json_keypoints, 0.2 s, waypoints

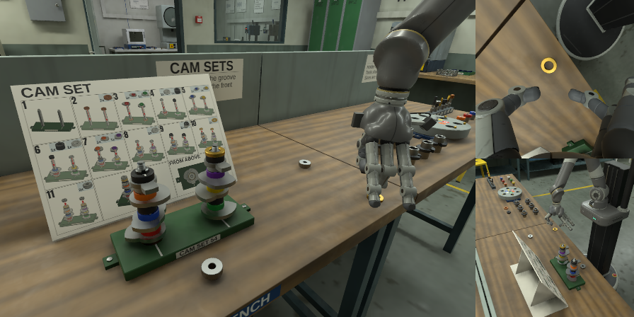R 384 -84 66, -1 2 -100, -64 76 2, 48, tips 0 -37 158, 30 125 157, 0 34 160, -30 121 160. Camera 206 516 362, 65 -63 -43, -68 -73 3
{"arm": {"points": [384.8, -86.3, 185.8, 405.9, -109.9, 65.1, 361.9, -57.7, 66.5], "thumb": [0.0, -37.2, 158.5], "index": [30.3, 124.8, 156.8], "middle": [0.0, 34.4, 160.4], "ring": [-30.3, 121.2, 160.1]}}

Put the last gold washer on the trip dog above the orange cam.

{"arm": {"points": [370.6, -110.8, 167.2, 391.5, -135.9, 46.7, 347.5, -83.1, 47.7], "thumb": [0.0, -37.7, 158.5], "index": [30.3, 125.7, 156.6], "middle": [0.0, 34.8, 160.3], "ring": [-30.3, 125.7, 155.8]}}
